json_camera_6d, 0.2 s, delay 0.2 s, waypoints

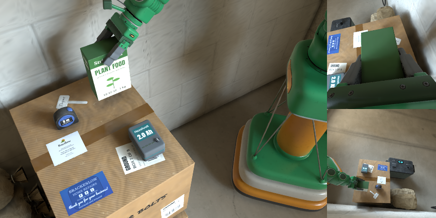R -187 -170 926, -66 70 27, -51 -68 53, 69. Camera 1608, 0 -62 -79
{"arm": {"position": [-0.187, -0.170, 0.926], "rotation": [-0.552, -0.212, -0.807, -0.506, -0.684, 0.526], "gripper": 0.069}}

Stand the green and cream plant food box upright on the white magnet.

{"arm": {"position": [-0.187, -0.113, 0.869], "rotation": [-0.550, -0.215, -0.807, -0.504, -0.685, 0.526], "gripper": 0.063}}
